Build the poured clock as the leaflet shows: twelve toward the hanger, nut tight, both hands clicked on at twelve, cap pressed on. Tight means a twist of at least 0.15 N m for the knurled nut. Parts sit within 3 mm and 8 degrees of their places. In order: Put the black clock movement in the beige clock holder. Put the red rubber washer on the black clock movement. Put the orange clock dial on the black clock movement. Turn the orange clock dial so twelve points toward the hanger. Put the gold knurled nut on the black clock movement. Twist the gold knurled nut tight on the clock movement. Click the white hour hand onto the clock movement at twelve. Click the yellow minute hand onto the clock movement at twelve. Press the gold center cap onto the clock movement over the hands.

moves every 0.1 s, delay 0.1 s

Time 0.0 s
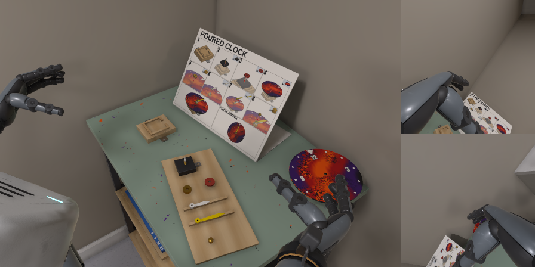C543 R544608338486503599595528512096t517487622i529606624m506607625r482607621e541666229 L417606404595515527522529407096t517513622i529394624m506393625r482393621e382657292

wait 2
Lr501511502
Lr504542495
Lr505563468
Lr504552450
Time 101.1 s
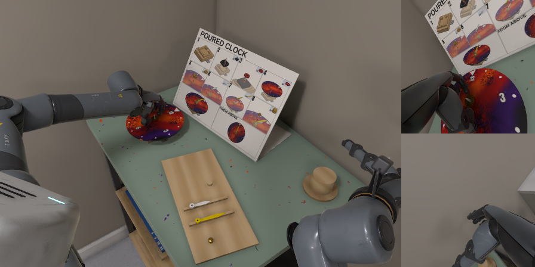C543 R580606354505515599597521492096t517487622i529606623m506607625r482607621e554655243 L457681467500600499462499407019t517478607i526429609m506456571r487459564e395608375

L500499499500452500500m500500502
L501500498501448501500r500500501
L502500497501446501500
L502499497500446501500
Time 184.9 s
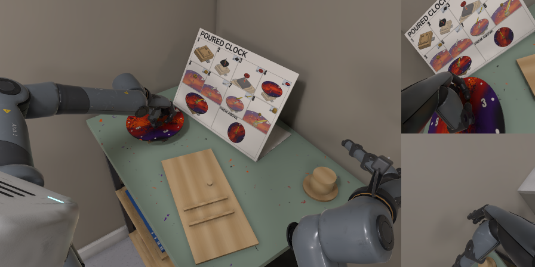C543 R580606354505515599597521492096t517487622i529606623m506607625r482607621e554655243 L466682462500600500435500424000t518467607i525444609m506456571r487460563e400598378

L500494501i500504498m500500497r500500497
L500493500m500500497
L500493500
L500495500t501496499m500500498r500499499
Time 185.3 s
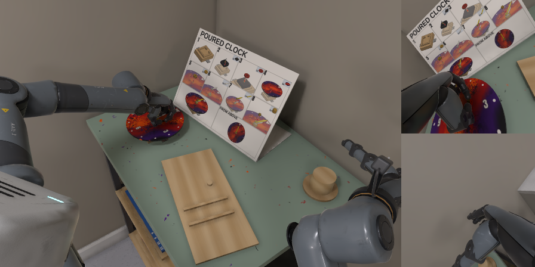C543 R580606354505515599597521492096t517487622i529606623m506607625r482607621e554655243 L466680462500600500435500424000t517467607i525445609m506456567r487460560e400597378

hold
hold
hold
hold
hold
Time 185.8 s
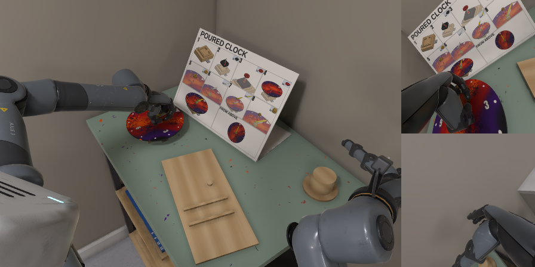C543 R580606354505515599597521492096t517487622i529606623m506607625r482607621e554655243 L466679462500600500435500424000t517467607i525444609m506456565r487459559e400596378

L500500499504500503500
L501500499509501507500
L502500498513501510500
L503500497514500511500
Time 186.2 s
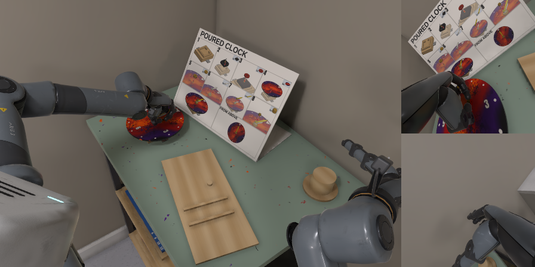C543 R580606354505515599597521492096t517487622i529606623m506607625r482607621e554655243 L465679462495600506435501424000t517467607i525444609m506456565r487459559e399596377

L503501497515500511500
L503500498516501512500
L502500499516501512500
L502500499516500511500e503506502
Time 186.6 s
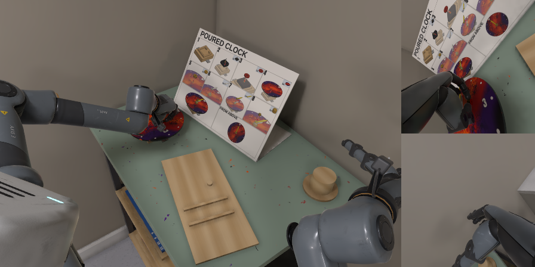C543 R580606354505515599597521492096t517487622i529606623m506607625r482607621e554655243 L466678462477593528434506425000t517467608i525445609m506456565r487459559e398598377

L501500499516500511500
L502500499516501512500
L501501499515501512500
L501501499515500512500
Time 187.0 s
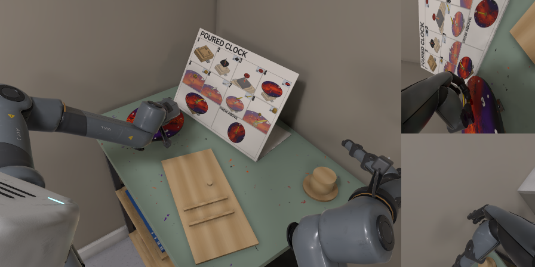C543 R580606354505515599597521492096t517487622i529606623m506607625r482607621e554655243 L466678462461577550432513428000t517467608i525445609m506456565r487459559e400601378

L500501499514500511500
L500502499513500510500
L501501499511500509500
L501501499509500507500
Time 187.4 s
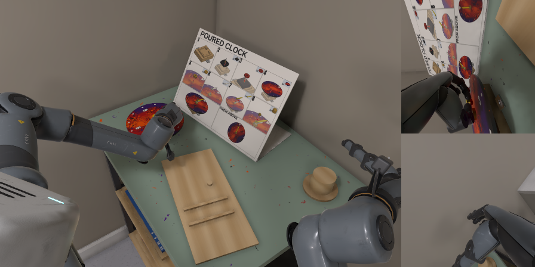C543 R580606354505515599597521492096t517487622i529606623m506607625r482607621e554655243 L466678462449558564430516430000t517467608i525444609m506456565r487459559e402608379

L500503500506500504500
L500505499503500502500
L500503500502500501500
hold
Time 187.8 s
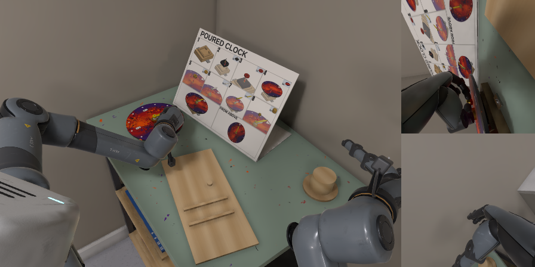C543 R580606354505515599597521492096t517487622i529606623m506607625r482607621e554655243 L466679462446550568429517431000t517467608i525444609m506456565r487459559e404611380

hold
hold
L500500500
L500501500
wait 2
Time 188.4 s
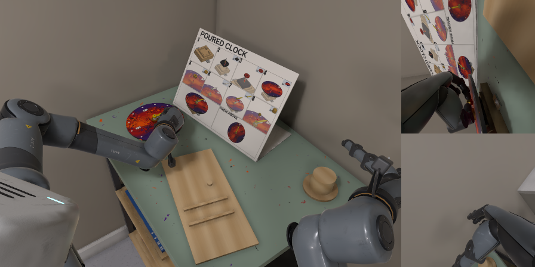C543 R580606354505515599597521492096t517487622i529606623m506607625r482607621e554655243 L466679463446550568429517431000t517467608i525444609m506456565r487459559e404612380

hold
Lt501498499i500502498
Lt501500500i500501500
L500500500t500501500i500499500
Lt500502500i500498500
Lt500503500i500497500
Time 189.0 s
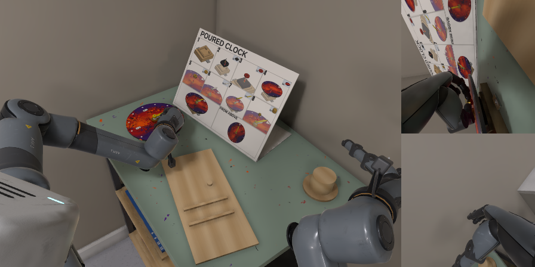C543 R580606354505515599597521492096t517487622i529606623m506607625r482607621e554655243 L466679463446550568429517431001t517467608i525444610m506456565r487459559e405612380

Lt500503500i500497500
Lt500507501i501491500m500500504r500501503
Lt500505500m500500506r500501505
Lt500502500m500500506r500501506
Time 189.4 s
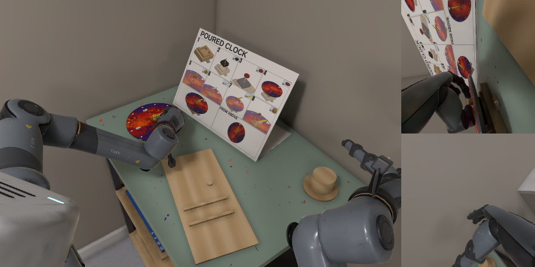C543 R580606354505515599597521492096t517487622i529606623m506607625r482607621e554655243 L466679463446550568429517431007t517471608i525439609m506456566r487459559e405612380

Lm500500505r500500505
Lm500500504
hold
Lr500500501
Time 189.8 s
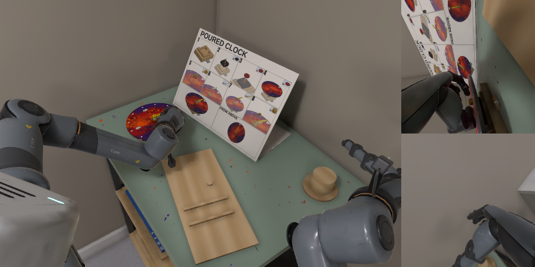C543 R580606354505515599597521492096t517487622i529606623m506607625r482607621e554655243 L466679463446550568429517431012t517473608i526433609m506456573r487460566e405612380

hold
L500495499498501499500
L500487500495501497500
L499485500492502495500
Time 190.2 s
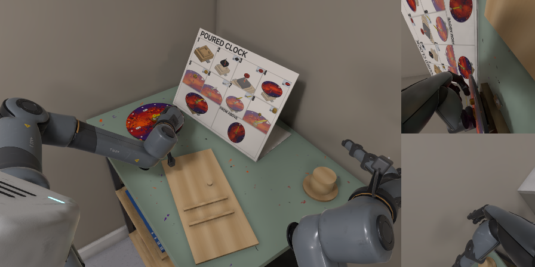C543 R580606354505516599597521492096t517487622i529606623m506607625r482607621e554655243 L466678462447552567429517432012t517473608i526433609m506456574r487460567e404611380

L499490500488503492500
L499496501485504490500
L499497501484504489500
L498497501484504489500
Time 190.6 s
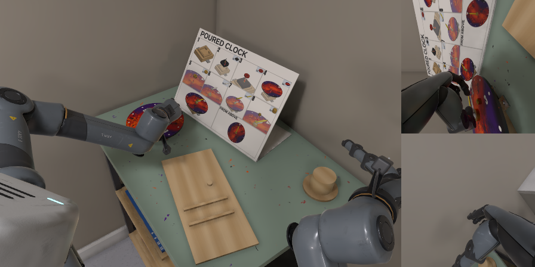C543 R580606354505515599597521492096t517487622i529606623m506607625r482607621e554655243 L466675462458569559427513433012t517473608i526433609m506456574r487460567e400603378

L498497501484505490500
L498497501483505491500
L498497502483505491500
L499497502484506491500
